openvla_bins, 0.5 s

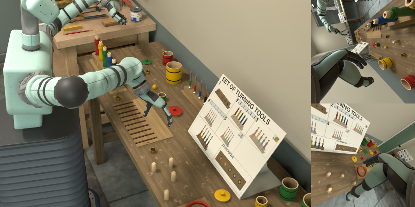R 6 52 1441, 0 81 58, 89 27 -38, 81, tips 13 -10 103, 18 89 104, 3 90 105. L -159 -428 2096, 79 46 40, -7 -58 81, 34, tips 13 -16 104, 20 -63 105, 5 -63 105. Base. Camera 1146, 0 -81 -58

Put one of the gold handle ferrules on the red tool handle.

128 128 128 128 128 128 255 128 128 128 128 128 128 128 128 128 134 165 145 125 92 187 109 128 128 128 128 128 128 128 128 128 128 128 128
